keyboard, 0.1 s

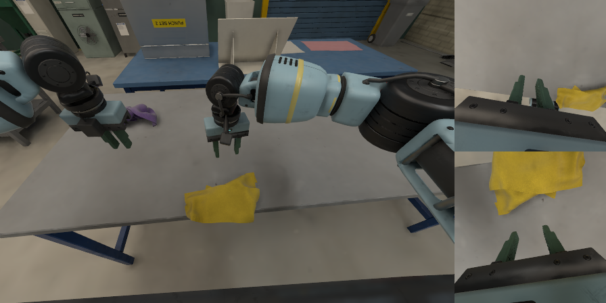R -2 374 335, 0 100 0, -97 1 -22, 50. L -287 313 309, 0 99 11, 100 0 4, 24. Base. Head -3 48. Camera 482, 0 75 67, 100 0 0

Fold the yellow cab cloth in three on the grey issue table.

R> d2 f1 s2 L> d4 f2 s1
